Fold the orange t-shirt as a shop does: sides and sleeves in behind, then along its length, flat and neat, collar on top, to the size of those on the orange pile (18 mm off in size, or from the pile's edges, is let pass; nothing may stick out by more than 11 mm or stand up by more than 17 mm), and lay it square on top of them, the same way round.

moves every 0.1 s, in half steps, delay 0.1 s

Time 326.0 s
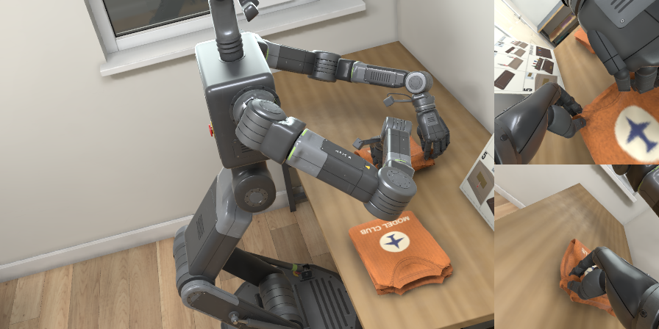C536 R552776599499600501483498599004t517532625i522551626m509552627r488546621l472549609e542719501 L590776604500600502484498599005t516471624i522451625m504452626r487453621l473451609e523721667

R496472514498500500500 L496470510
R496478510 L497476508498500500500
R497486506
L498494502
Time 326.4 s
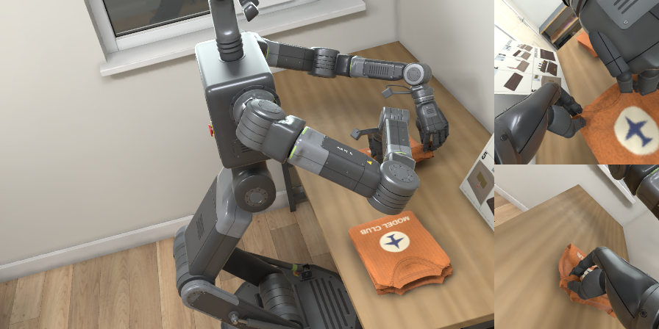C536 R552771602499600500483500599004t517532625i522551626m509552627r488546621l472549609e544717503 L589771605500600501484499599005t516471624i522451625m504452626r487453621l473451609e523719670

hold
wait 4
R498500498
hold
hold
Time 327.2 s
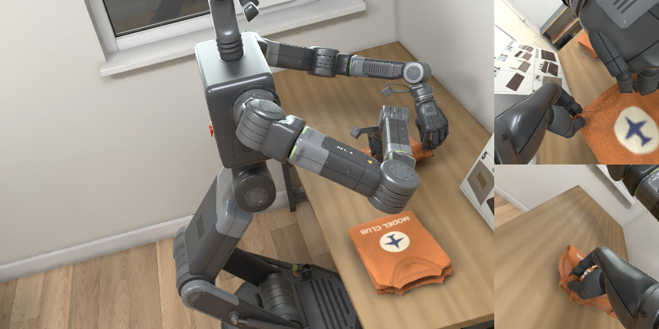C536 R552770602499600500483500599004t517532625i522551626m509552627r488546621l472549609e544716503 L589770606500600500484500599005t516471624i522451625m504452626r487453621l473451609e523719670

hold
R497490506 L499490504
R496480510498502500500 L499480508
R496468514 L498468514
